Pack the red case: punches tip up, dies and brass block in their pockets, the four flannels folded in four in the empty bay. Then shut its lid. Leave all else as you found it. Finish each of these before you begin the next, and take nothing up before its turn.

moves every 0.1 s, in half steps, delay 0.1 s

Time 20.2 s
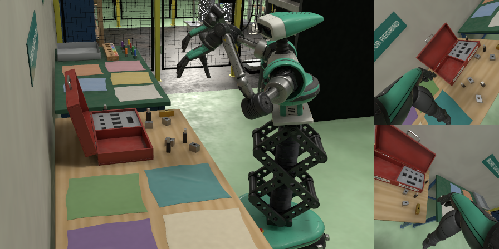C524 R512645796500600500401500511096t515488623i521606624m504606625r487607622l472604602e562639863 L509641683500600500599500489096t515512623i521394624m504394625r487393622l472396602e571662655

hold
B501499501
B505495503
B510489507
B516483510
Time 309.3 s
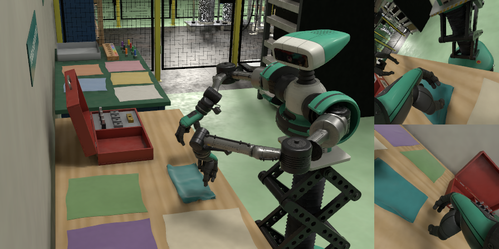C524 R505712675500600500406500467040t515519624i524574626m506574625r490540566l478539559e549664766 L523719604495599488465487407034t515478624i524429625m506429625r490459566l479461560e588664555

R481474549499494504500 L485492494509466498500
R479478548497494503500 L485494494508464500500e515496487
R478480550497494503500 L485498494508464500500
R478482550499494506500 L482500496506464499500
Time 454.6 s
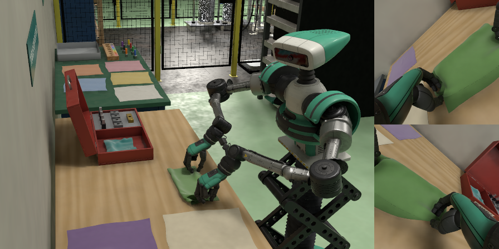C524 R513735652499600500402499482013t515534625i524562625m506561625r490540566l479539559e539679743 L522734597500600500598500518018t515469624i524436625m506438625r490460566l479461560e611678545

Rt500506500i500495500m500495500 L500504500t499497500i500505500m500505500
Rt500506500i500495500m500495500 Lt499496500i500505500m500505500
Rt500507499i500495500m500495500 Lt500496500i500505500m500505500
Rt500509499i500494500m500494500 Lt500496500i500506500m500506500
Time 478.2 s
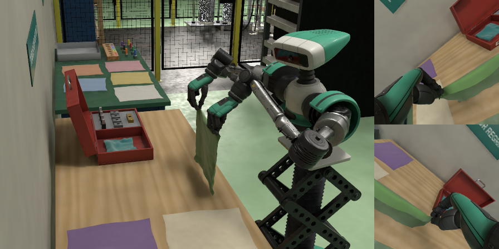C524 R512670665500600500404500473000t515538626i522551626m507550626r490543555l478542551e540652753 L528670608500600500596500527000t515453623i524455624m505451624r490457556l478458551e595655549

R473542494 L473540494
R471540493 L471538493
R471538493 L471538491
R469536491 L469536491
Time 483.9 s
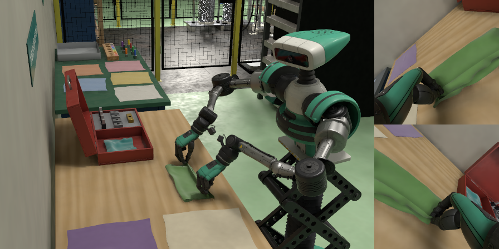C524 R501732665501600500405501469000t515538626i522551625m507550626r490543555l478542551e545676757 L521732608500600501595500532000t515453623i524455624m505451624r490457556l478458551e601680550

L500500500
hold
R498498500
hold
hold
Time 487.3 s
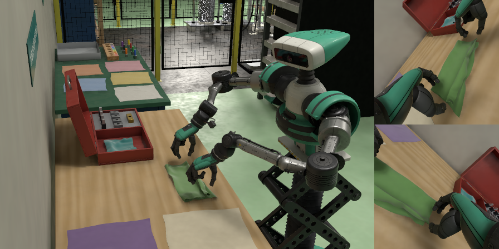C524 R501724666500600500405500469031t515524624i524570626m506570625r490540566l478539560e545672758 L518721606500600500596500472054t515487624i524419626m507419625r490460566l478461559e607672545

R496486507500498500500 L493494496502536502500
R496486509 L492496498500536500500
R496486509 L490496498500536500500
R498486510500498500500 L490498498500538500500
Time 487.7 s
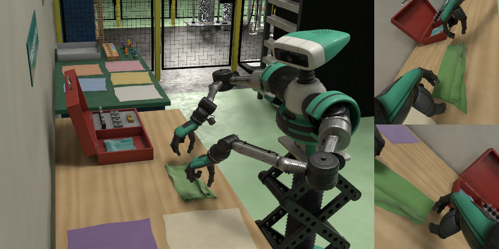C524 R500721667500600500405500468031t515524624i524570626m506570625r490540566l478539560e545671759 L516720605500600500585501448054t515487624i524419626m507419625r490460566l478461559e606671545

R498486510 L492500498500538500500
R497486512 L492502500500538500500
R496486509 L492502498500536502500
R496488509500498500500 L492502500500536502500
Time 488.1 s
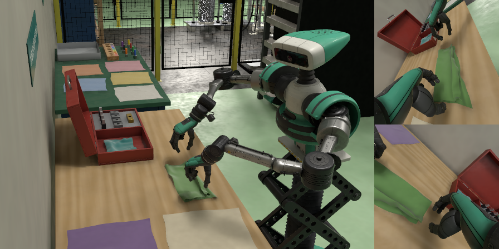C524 R499719669500600500406500467031t515524624i524570626m506570625r490540566l478539560e546669761 L514720604500600500569500427054t515487624i524419626m507419625r490460566l478461559e603672547

R497488512 L492502498500536500500
R497488512 L492504500500538500500
R498486510 L492504500500536500500e471500518
R496488509 L492504500500532500500
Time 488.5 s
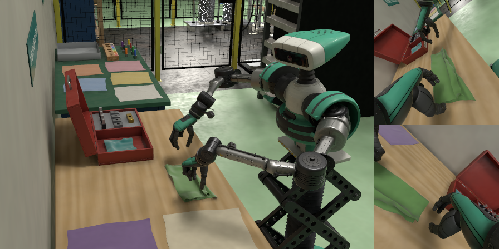C524 R499717671500600500406500466031t515524624i524570626m506570625r490540566l478539560e548668763 L513721604500600500551500414054t515487624i524419626m507419625r490460566l478461559e598674550

R498490508500498500500 L494502499500526500500
R499494506 L496502499500520500500
R499494504 L498500500500514500500
L498500500500508500500
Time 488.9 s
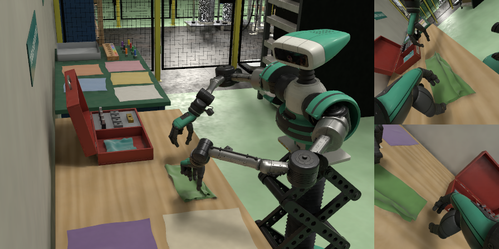C524 R498714673500600500406500465031t515524624i524570626m506570625r490540566l478539560e548667764 L511721604500600501530501404054t515487624i524419626m507419625r490460566l478461559e594674553

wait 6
R502500500
hold
hold
hold
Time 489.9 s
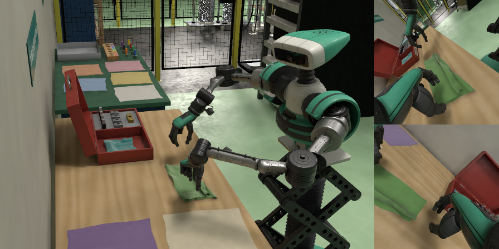C524 R498714673500600500406500465031t515524624i524570626m506570625r490540566l478539560e549667764 L511722604500600501526501404054t515487624i524419626m507419625r490460566l478461559e593674553

R495504495500494500500t500504500i500494500m500495500 L500500516504500501500t500494500i500505500m500505500
R491508488500484500500 L498500534508500502500
R486514478500474500500t500504500i500494500m500495500 L495500556513500505500i500505500m500505500
R483516474500468500500t500504500i500494500m500495500 L495498569517500506500t500496500i500506500m500505500
R480520471500466500500t500504500i500494500m500495500 L495500577519500504500t500496500i500506500m500505500
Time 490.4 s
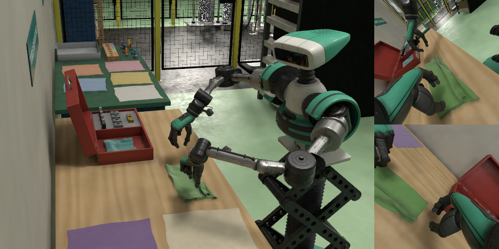C524 R496716671500600500410500456023t515527624i524564626m506565625r490540566l478539560e548668763 L510721611498600506526506404044t515482625i524423626m506423625r490460566l478461559e592676555

R480520471500464500500t500504500i500494500m500495500 L494498579519500504500t500496500i500506500m500505500e488518516
R482520471500464500500t500504500i500495500m500495500 L494502579521500507500t500496500i500506500m500505500e488518518
R481520473498464500500t500504500m500495500 L494504579521498507500t500496500i500506500m500505500
R483526474498464500500t500504500 L493512576519498504500t500495500i500506500m500505500
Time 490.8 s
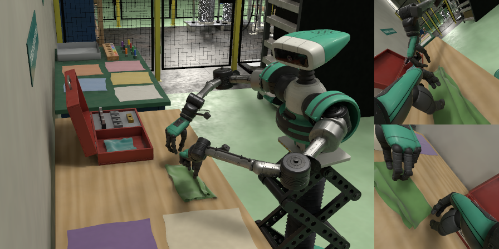C524 R492720665500600501424501435012t515532624i524557626m506560625r490540566l478539560e545669759 L509722627495598519526520405033t515478625i524431626m506429625r490460566l478461559e589680558

R485538476500466500500t500504500 L491518574518500504500t500495500i500506500m500505500
R488544481500470502500t500502499i500498499m500498499 L490522563515500506500t500495500i500506500m500505500
R496546481498472502500t500508498i499496498m500496498r500500499l501500498e490508481 L492520552511500505500t500495500i500506500m500505500
R511538472498476500500t500501500i500500499m500499500r500500501l501500500e480466479 L496514536508500502500t500495500i500506500m500505500
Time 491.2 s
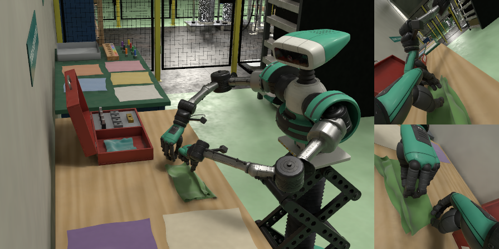C524 R489727660500600501441501419004t515536624i524555626m506556625r490540566l478539560e543672755 L507725642492595531525532409021t515472625i524438626m506436625r490460566l478461559e587686564

R509524477498484500500t500505499i499498499m500498499r500500499l500500499e473416475 L496508526506500501500t500495500m500505500
R495512503t501508497i499497499m500496498r500500497l500500498e478398479 L498504516t500495500m500505500
R488506518t500498501i500502501m500502501r500500501l500500501e492434490 L500502508503500503500t500495500m500504500
R495502511500502500500l500500501 Lt500495499i499503499m500502499
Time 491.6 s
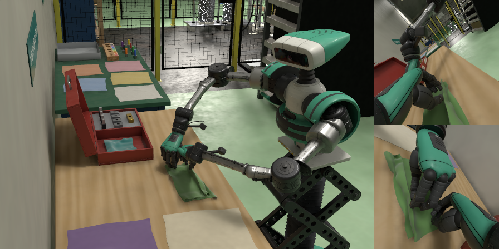C524 R490733657500600500451500413000t516542623i523553624m506553624r490540565l479539559e539659750 L506727648491593535525536410009t515467625i524444626m506442625r490460566l478461559e585689567

R502500502r500500502 Lt500499500i500500499m500501500
Lt500499500
R500498500
Li500499501
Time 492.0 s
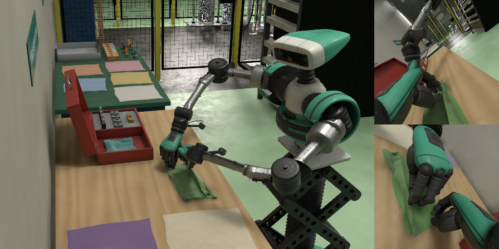C524 R489733658500600500451500413003t515538624i523556625m506556625r490540566l478539560e538656750 L506727649490593536524537410004t515463624i524444625m506444625r490460566l478461559e586690567

R500500500
R500502500
R500504500
R500506500
R500506500
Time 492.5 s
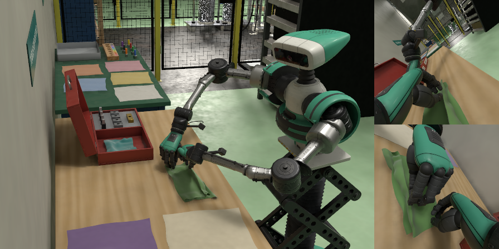C524 R489734658500600500451500413003t515538624i523556625m506556625r490540566l478539560e538657750 L506727649490593536524537410004t515463625i524444626m506444625r490460566l478461559e586690567

R502506500
R502506500
hold
hold
L496506499498500498500
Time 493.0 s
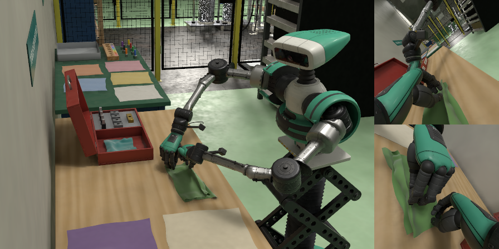C524 R489734658500600500451500413003t515538624i523556625m506555625r490540566l478539560e538657750 L506727649490593536524537410004t515463625i524444626m506444625r490460566l478461559e586690567

R500506500m500501500 L492514498497500497500
L491524494493500496500
L496528491490500498500
L504522484486498497500
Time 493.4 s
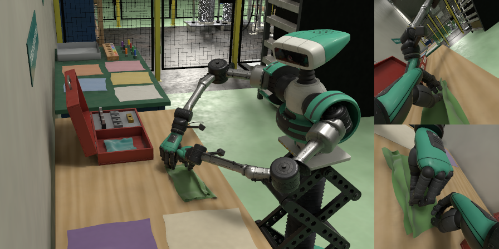C524 R489734658500600500451500413003t515538624i523556625m506555625r490540566l478539560e538657750 L505730648491594534525535410004t515463625i524444626m506444625r490460566l478461559e585690569

L513514478482500496500
L518506473481500496500e501474480
L520504474481500494500e503472478
L519500471483500494500
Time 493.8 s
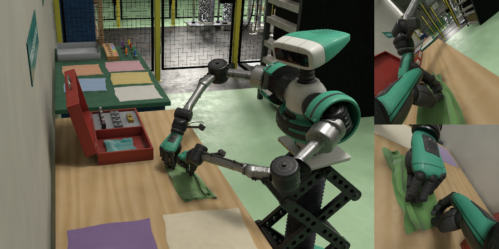C524 R489734658500600500451500413003t515538624i523556625m506555625r490540566l478539560e538657750 L507733644494597523526524406004t515463625i524444626m506444625r490460566l478461559e585687567

L519500471485500494500
Rm500502501 L515500469486500497500
L513500468490500498500
L512500466490500498500
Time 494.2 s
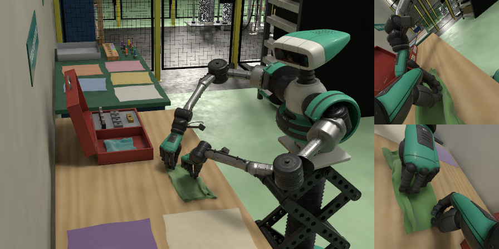C524 R489734658500600500451500413003t515538624i523556625m506556625r490540566l478539560e538657750 L511734638497599513527514405004t515463624i524444626m506444625r490460566l478461559e586683563

L512500466493500496500
L511500468493500496500
L511502468493502496500
L512502466490502498500
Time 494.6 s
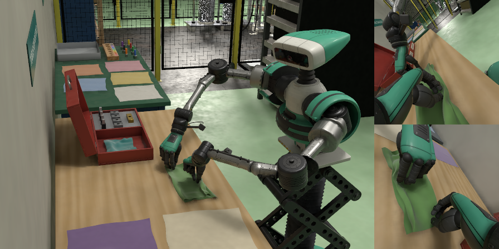C524 R489734658500600500451500413003t515538624i523556625m506556625r490540566l478539560e538657750 L514734630498600507527507404004t515463624i524444626m506444625r490460566l478461559e589681559

L512500466490500498500
L512500466e514486483
L511500468496500499500i500501499
L512500466
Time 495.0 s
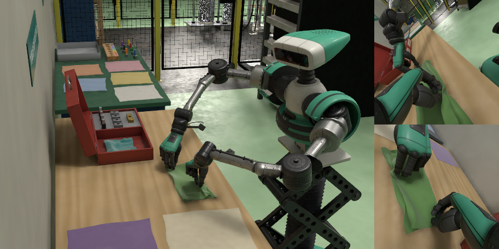C524 R489734658500600500451500413003t515538624i523556625m506556625r490540566l478539560e538657750 L516734624500600501527501404004t515463624i524443626m506444625r490460566l478461559e591679556

L514500466
L514500464i500501500
Rt500500501 L514500466
L512502464
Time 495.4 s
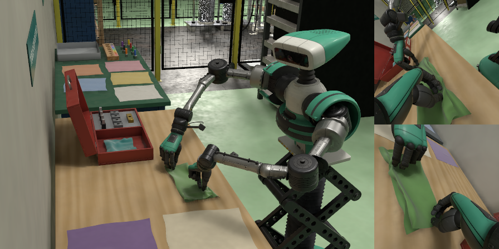C524 R489734658500600500451500413003t515538624i523556625m506556625r490540566l478539560e538657750 L519734617500600500527500404004t515463624i524444625m506444625r490460566l478461559e595678553

L512500466
Rm501501501 L512500466
Rt501500500 L512500466
L512500466
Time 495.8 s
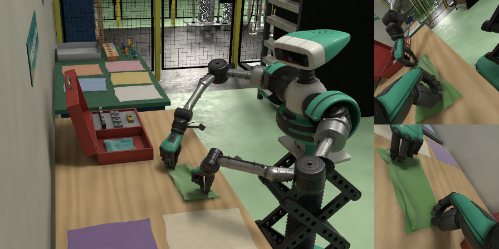C524 R489734658500600500451500413003t515538625i523556625m506556625r490540566l478539560e538657750 L522734609500600500527500404003t515462624i524445625m506444625r490460566l478461559e600678550

L512500466
Rt500499499m500501500 L511500470
L510500476
Rm499501500 L508500481
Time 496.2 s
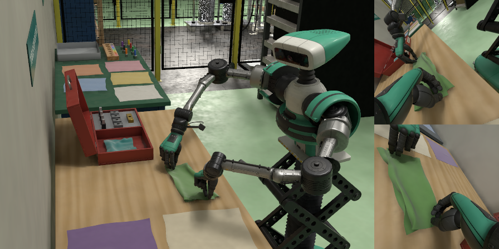C524 R489734658500600500451500413003t515538625i523556625m507556626r490540566l478539560e538657750 L524734603500600500527500404003t515462624i524445625m506444625r490460566l478461559e604677547

L505500487e505490495
hold
L498500498
Rt501502500i500499500m500499500
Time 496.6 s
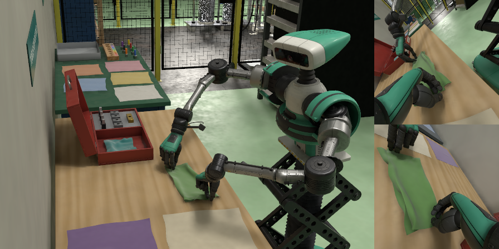C524 R489734658500600500451500413003t515538624i523556625m506556625r490540566l478539560e538657750 L526734600500600500527500404003t515462624i524445625m506444625r490460566l478461559e606676546

R500508502t501506498i500497499m500497499r500500498l501501498
Rt501510497i499495498m500495498r500500497
R502506502l501501497
Rt500504499m500498499r500500497
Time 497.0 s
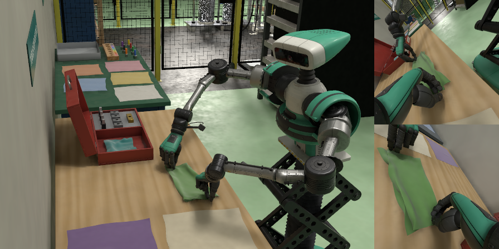C524 R489735658500600500451500413000t515543622i523552624m506553624r490540564l479540558e538657750 L526734600500600500527500404003t515462624i524445625m506444625r490460566l478461559e606676546

Ri500499500r500500497l500500498
R500506502t500499500i500500501m500501500l500500498 L500494498t500504500i500495500m500496500
Rt500498501m500501501r500500497l500500498 L501484496t500510500i500489500m500490500
Rt500498501i500501501r500501498l500501498 L495472497t500515500i500485500m500485500
Rt500498501m500501501 L479462501t500518500i500483500m500483500
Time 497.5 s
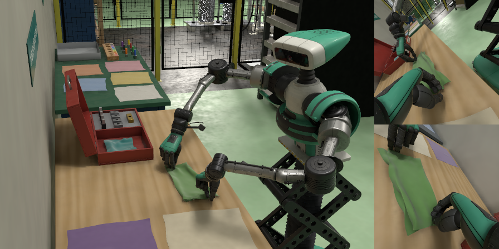C524 R489735658500600500451499413000t515543622i523552625m506553624r490540561l479540555e538657750 L526733599500600500527500404011t515466624i524440625m506440625r490460566l478461559e606676546

Rr500501501l500500501 L463460508t500517500i500484500m500484500
Rt500498501r500500502 L451466516i500489500m500489500
Rr500500503l501499503 L448476519
Rt500497501 L453482518
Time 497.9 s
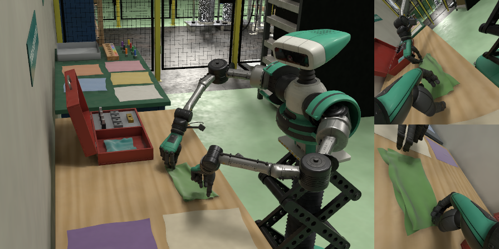C524 R489735658500600500451499413000t515542623i523552625m506553624r490541560l478540555e538657750 L520725601500600500527500404050t515486625i524421625m506421625r490460566l478461559e601674548

Rr500500502 L462484514
Rl500500501 L473488510
Rr500500501 L482492506
R502506502r500500501l500500501
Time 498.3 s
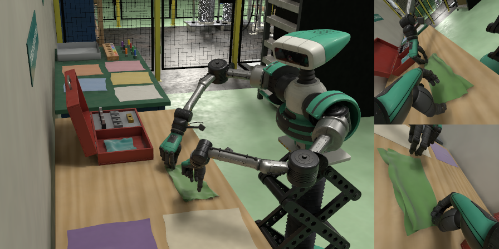C524 R489735658500600500451499413000t515542623i523552625m506553624r490541563l479540557e538657750 L512722604500600500527500404054t515488625i524419625m507419625r490460566l478461559e593674553

L496498501
R502508502r500500501
hold
R502506502 Lt500498500i500502500m500502500
R502494502502502498500 L500504502
